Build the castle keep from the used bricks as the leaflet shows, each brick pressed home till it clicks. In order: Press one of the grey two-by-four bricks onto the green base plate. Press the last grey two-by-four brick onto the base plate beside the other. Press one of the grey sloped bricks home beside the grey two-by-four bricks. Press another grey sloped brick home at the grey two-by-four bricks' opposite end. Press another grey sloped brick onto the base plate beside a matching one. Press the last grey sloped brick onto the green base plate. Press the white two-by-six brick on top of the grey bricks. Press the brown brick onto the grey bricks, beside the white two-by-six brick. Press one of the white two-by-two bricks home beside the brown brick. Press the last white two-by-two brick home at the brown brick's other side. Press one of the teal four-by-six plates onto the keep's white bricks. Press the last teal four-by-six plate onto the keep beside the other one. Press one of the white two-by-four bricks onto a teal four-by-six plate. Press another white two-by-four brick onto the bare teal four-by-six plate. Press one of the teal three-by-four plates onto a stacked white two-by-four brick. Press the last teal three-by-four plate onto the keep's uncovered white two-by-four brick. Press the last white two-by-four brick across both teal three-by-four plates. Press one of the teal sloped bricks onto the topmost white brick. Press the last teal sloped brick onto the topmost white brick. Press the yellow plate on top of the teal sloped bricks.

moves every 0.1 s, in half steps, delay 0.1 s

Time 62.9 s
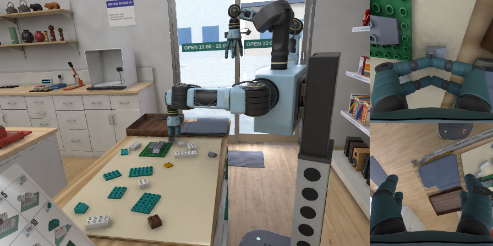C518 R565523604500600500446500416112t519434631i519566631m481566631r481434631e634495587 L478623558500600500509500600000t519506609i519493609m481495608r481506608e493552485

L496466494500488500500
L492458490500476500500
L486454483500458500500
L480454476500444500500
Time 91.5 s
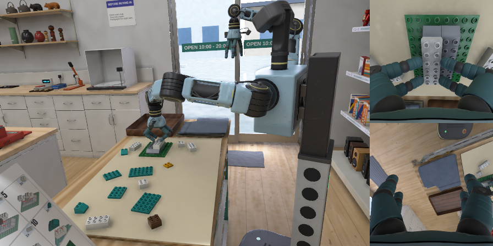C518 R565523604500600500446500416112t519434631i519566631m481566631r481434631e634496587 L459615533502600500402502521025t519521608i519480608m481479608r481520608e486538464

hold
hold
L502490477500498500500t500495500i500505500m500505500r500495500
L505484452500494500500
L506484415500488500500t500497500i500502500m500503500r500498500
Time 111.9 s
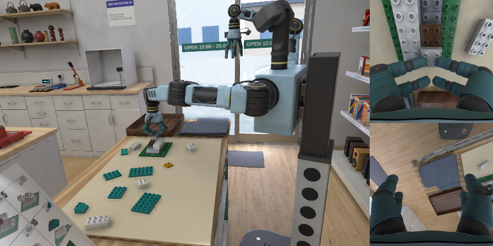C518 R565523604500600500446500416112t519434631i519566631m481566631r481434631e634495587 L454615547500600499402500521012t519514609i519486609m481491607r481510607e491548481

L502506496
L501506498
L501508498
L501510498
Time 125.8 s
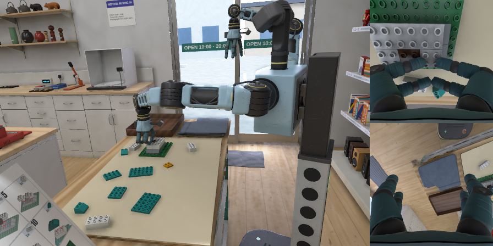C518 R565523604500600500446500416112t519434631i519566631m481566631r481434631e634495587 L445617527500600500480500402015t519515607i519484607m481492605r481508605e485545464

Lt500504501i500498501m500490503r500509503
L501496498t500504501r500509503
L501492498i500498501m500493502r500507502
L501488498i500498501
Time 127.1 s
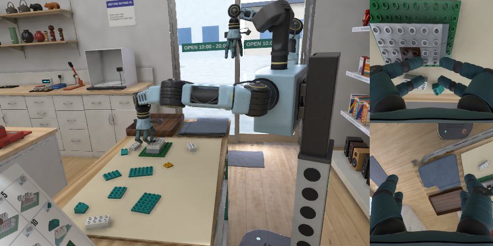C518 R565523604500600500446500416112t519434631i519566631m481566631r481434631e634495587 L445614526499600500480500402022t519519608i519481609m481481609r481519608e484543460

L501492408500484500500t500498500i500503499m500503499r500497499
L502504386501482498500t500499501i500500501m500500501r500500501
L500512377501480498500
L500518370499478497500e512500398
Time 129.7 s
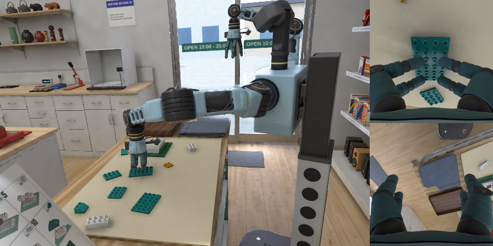C518 R565523604500600500446500416112t519434631i519566631m481566631r481434631e634495587 L445623478500600500508500400020t519518610i519482610m481482609r481518609e490544421

L502522501
L502514501
L503508499
hold
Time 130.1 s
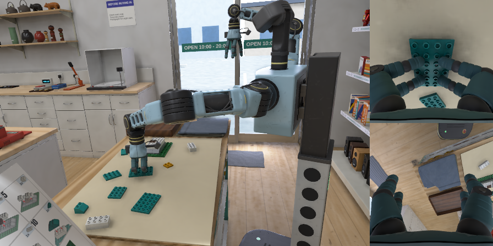C518 R565523604500600500446500416112t519434631i519566631m481566631r481434631e634495587 L445626478500600500508500400019t519518610i519482609m481482609r481518609e489545422

Lt500501499
Lt500495500i500505500m500505500r500495500
hold
Li500505500m500505500
Lt500499499i500501499m500501499r500499500
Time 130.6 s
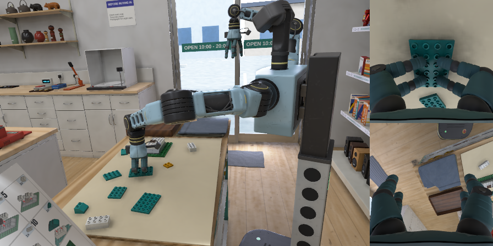C518 R565523604500600500446500416112t519434631i519566631m481566631r481434631e634495587 L445626478500600500508500400014t519515609i519485609m481485609r481515609e489545422

Lt500497498i500504497m500504497r500497498
Lt500495496i500507495m500507495r500494495
Lt500494496i500509494m500509494r500492494
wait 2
L500492500
L501480503500502500500
L504468515500504500500
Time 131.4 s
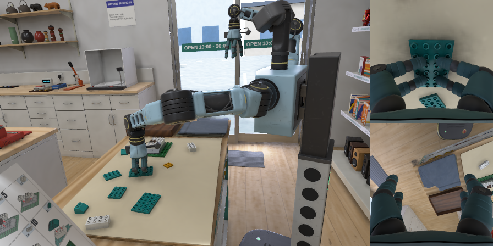C518 R565523604500600500446500416112t519434631i519566631m481566631r481434631e634495587 L445626478500600500508500400014t519515609i519485609m481485609r481515609e489545422

L510462535500506500500
L515460564500510500500
L518460585500514500500
L520462604500518500500
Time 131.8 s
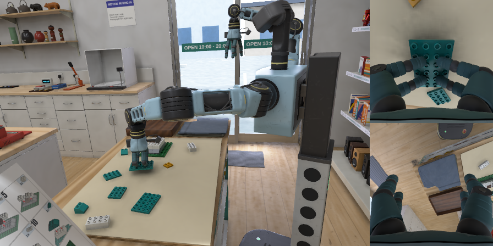C518 R565523603500600500446500416112t519434631i519566631m481566631r481434631e634495587 L446620484500600500505500400014t519515609i519485609m481485609r481515609e488543424

L524462615500520500500
L526462620500522500500e484482592
L526462620502522501500e489482596
L525472613502520501500e493490596
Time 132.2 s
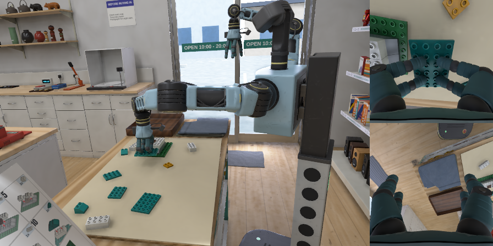C518 R564523604500600500446500416112t519434631i519566631m481566631r481434631e634495587 L449614503500600499493499400014t519515609i519485609m481485609r481515609e485540438

L522486600503518499500e498496590
L516498580502514501500e501504573
L512504556502510501500
L507508532
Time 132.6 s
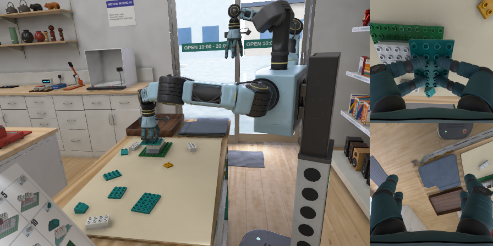C518 R565523604500600500446500416112t519434631i519566631m481566631r481434631e634495587 L453611522501600499482499402014t519515609i519485609m481485609r481515609e484539454

L505510513
L502508501
L501504498
hold
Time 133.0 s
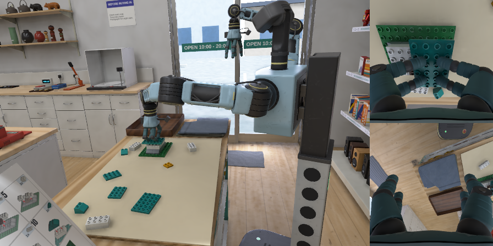C518 R565523604500600500446500416112t519434631i519566631m481566631r481434631e634496587 L454612526500600500479500402014t519515609i519485609m481485609r481515609e484540458

hold
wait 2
L501502498
L501504498
L503506499
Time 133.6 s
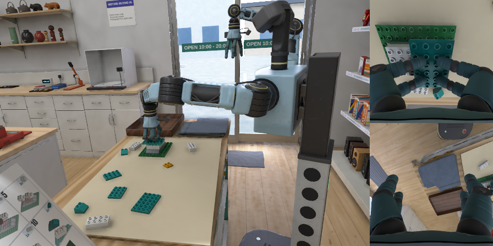C518 R565523604500600500446500416112t519434631i519566631m481566631r481434631e634496587 L453613526500600500479500402014t519515609i519485609m481485609r481515609e484540458

hold
L503504497
L502506496
L501508498
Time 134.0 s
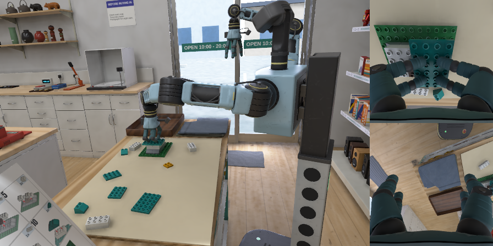C518 R565523604500600500446500416112t519434631i519566631m481566631r481434631e634496587 L454614526500600500479500402014t519515609i519485609m481485609r481515609e484541458

L501512498496500500500
L501518498492500503500
L502524496489500504500
L502532496489500506500
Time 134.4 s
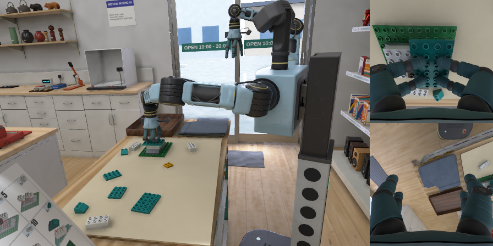C518 R565523604500600500446500416112t519434631i519566631m481566631r481434631e634495587 L454614526500600498479498402014t519515609i519485609m481485609r481515609e484541459

L503538495490500507500
L503542495495500506500
L503540495495500502500
L501540494494500493500
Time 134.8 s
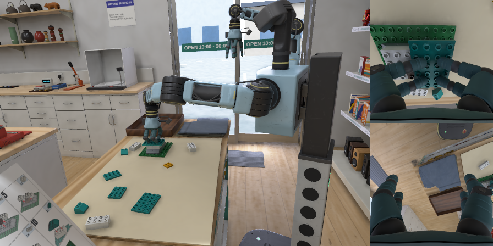C518 R566523604500600500446500416112t519434631i519566631m481566631r481434631e634495587 L454615526496600494480494402014t519516608i519486605m481486607r481516609e485541462

L498540495492500488500
L498538495493500486500
L498538495
hold
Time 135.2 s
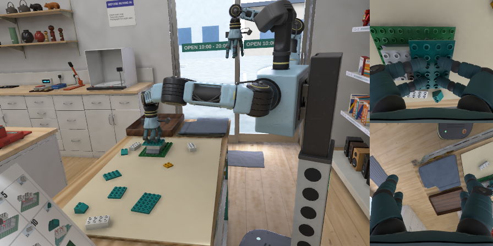C518 R566523604500600500446500416112t519434631i519566631m481566631r481434631e634496587 L454615526501600493479493402014t519516608i519486606m481486605r481516608e485542464

hold
hold
L498524495504500502500
L500512496509500504500
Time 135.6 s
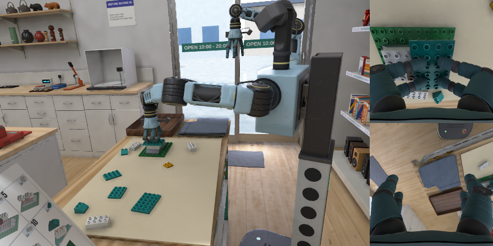C518 R566523603500600500446500416112t519434631i519566631m481566631r481434631e634495587 L454615526502600493479493402014t519516608i519486606m481486605r481517607e485543464

L500502496511500505500
L500496496510500502500
L500496496
L500496496
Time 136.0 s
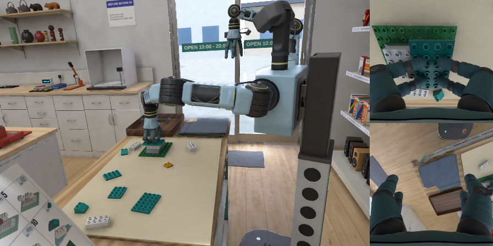C518 R564523604500600500446500416112t519434631i519566631m481566631r481434631e634496587 L454614526500600499479499402014t519515609i519485608m481486608r481516609e484541459

L502498496
L502500496
L501502498
L501506498
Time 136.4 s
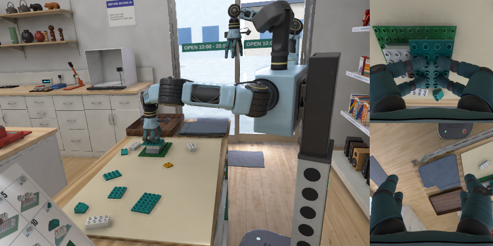C518 R565523604500600500446500416112t519434631i519566631m481566631r481434631e634496587 L453614526500600500479500402014t519515609i519485609m481485608r481515609e484541458

L501510498496500500500
L501516498493500501500
L502522496489500504500
L503528497489500506500
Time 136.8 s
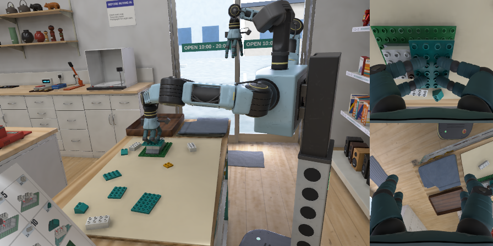C518 R565523604500600500446500416112t519434631i519566631m481566631r481434631e634495587 L453615526500600497479497402014t519515609i519485608m481486608r481516609e484541459

L504534495491500509500
L504536495
L503536495496500500500
L501534494494500493500
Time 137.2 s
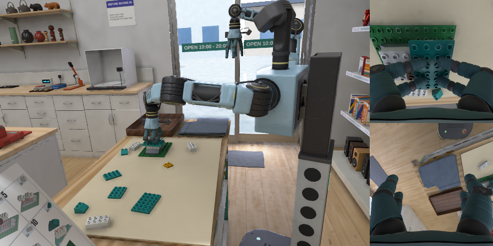C518 R565523604500600500446500416112t519434631i519566631m481566631r481434631e634495587 L453615526496600494480493402014t519516609i519486606m481486607r481516608e485541461

L500534496494500489500
L500534496493500486500
L500532496
hold
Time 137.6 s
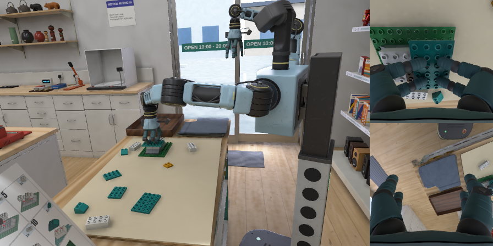C518 R566523604500600500446500416112t519434631i519566631m481566631r481434631e634495587 L453616526502600493479493402014t519516609i519486606m481486606r481516608e485543464

hold
hold
L500514496506500501500
L500498496514500504500t500495498i500506499m500505499r500493497
L502496496514500504500t500498499i500502499m500502499r500498499
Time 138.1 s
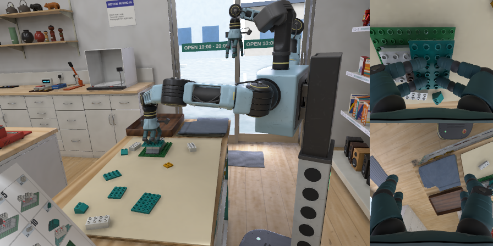C518 R566523604500600500446500416112t519434631i519566631m481566631r481434631e634496587 L453616526502600494479494402014t519516609i519485606m481486606r481516608e485543463

L502496496t500501500i500500499m500499499r500501500
L501494498t500504500i500497499m500497498r500504499
L503492499t500505501i500496499m500496499r500505500
L503488499r500504500
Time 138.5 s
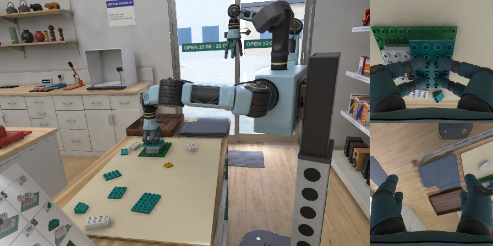C518 R564523604500600500446500416112t519434631i519566631m481566631r481434631e634496587 L453615526501600499479500402016t519517608i519485607m481485606r481517608e484542458

L503486499t500503500i500497501m500496501
Li500497502m500497502r500501501
Lt500501500m500497502r500501501
Lm500498502
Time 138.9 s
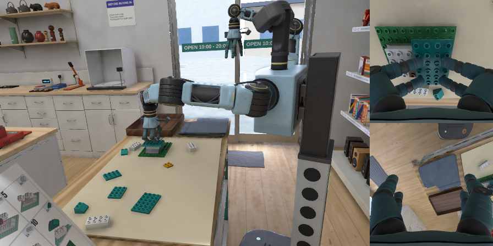C518 R565523604500600500446500416112t519434631i519566631m481566631r481434631e634496587 L453613526501600500479500402025t519521609i519480607m481481607r481521608e484541458

Li500499501
hold
hold
hold
L502500496
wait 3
L502494477500510500500t500498500i500501500m500501500r500499500
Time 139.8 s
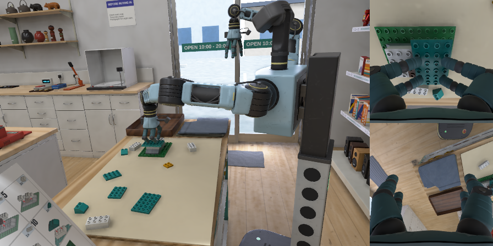C518 R565523604500600500446500416112t519434631i519566631m481566631r481434631e634496587 L453613526501600500479500402027t519522609i519479609m481479609r481521609e484541458

L503488451500522500500t500498499i500503499m500503499r500497499
L504488414500538500500t500497500i500503500m500503500r500497500
L505492388500552500500t500498499i500503499m500503499r500497499
L507498365500562500500t500500501i500500501m500500501r500500501
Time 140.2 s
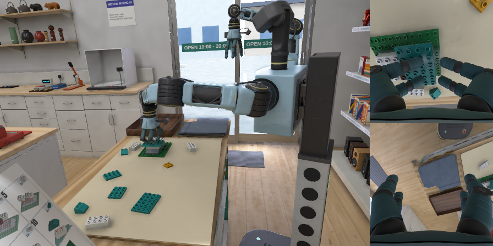C518 R565523604500600500446500416112t519434631i519566631m481566631r481434631e634496587 L454612516500600500464500407022t519519609i519481608m481481608r481519609e484540450

L507502351500570500500t500498499i500503499m500503499r500497499e526500367
L508506343500574500500t500500501i500500501m500500501r500500501
L508508343498574499500t500498499i500503499m500503499r500497499
L510510344498574499500t500500501i500499501m500499501r500501501
